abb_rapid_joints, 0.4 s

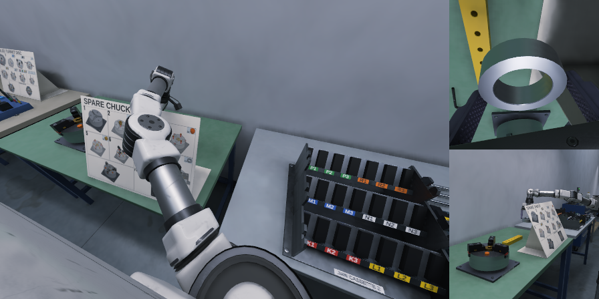R joints -61 108 114 40 85 86 -84, 717 562 203, -13 40 -91, -95 -32 0, 92. Torso joints 667. Base. Camera 248 29 612, 67 25 -70, 35 -94 0
MoveAbsJ [-61.4,107.7,113.7,39.7,85.4,86.5,-84.0], vmax, fine, tool0;
g_MoveTo 91.5;
Set_torso [667.0];
Set_base [0.0,0.0,0.0];

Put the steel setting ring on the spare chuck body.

MoveAbsJ [-61.6,108.0,113.6,40.2,85.4,86.6,-84.2], vmax, fine, tool0;
g_MoveTo 81.5;
Set_base [-6.9,70.1,0.0];
